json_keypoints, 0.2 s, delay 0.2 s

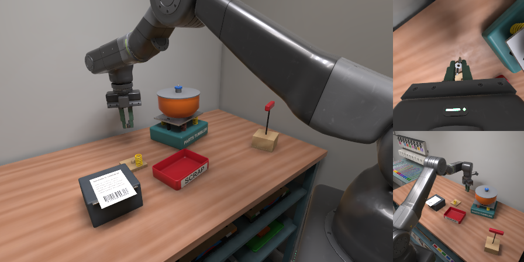R 786 -102 102, -1 0 -100, -65 -76 0, 15. Base. Camera 183 348 402, 50 -76 -42, -83 -56 0
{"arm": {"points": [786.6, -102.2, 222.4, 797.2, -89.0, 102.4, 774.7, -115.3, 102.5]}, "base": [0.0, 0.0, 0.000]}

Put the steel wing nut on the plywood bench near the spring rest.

{"arm": {"points": [789.8, -94.8, 140.4, 796.9, -87.5, 20.4, 782.4, -101.9, 20.4]}, "base": [0.0, 0.1, 0.000]}
